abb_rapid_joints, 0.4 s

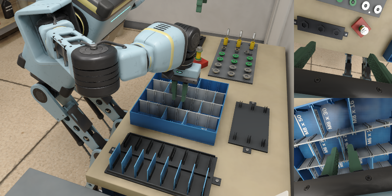R joints 131 44 -100 117 -84 85 -18, 452 -181 86, 0 0 -100, -100 1 0, 20. L joints 149 56 -92 116 -65 103 -118, 419 261 245, -1 0 -100, 0 -100 0, 110. Torso joints 365. Base. Camera 605 -908 631, -27 75 -60, 94 34 0
T_ROB_R: MoveAbsJ [131.0,44.1,-99.6,117.0,-84.2,84.9,-17.6], vmax, fine, tool0;
T_ROB_R: g_MoveTo 19.7;
T_ROB_L: MoveAbsJ [148.7,55.8,-92.0,115.7,-65.5,102.6,-117.6], vmax, fine, tool0;
T_ROB_L: g_MoveTo 110.0;
Set_torso [364.5];
Set_base [0.0,0.0,0.0];

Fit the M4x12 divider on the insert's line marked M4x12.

T_ROB_R: MoveAbsJ [131.9,59.9,-98.8,125.4,-84.5,88.0,-24.6], vmax, fine, tool0;
T_ROB_L: MoveAbsJ [148.7,55.9,-92.0,115.7,-65.5,102.6,-117.6], vmax, fine, tool0;
Set_base [0.1,0.0,0.0];
